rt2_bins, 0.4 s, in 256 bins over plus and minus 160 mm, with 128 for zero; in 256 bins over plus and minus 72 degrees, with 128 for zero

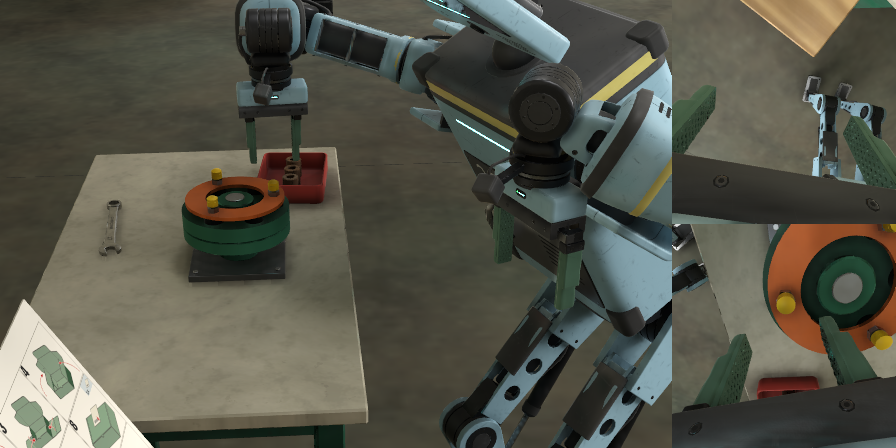R 430 -232 186, 0 0 -100, 95 -30 0, 59. L 362 394 249, 0 0 -100, 0 -100 0, 110. Base. Camera 993 1224 817, -38 -82 -44, -90 43 -2

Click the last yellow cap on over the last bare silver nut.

0 91 80 156 128 128 78 117 128 128 128 128 128 128 0 128 128 128
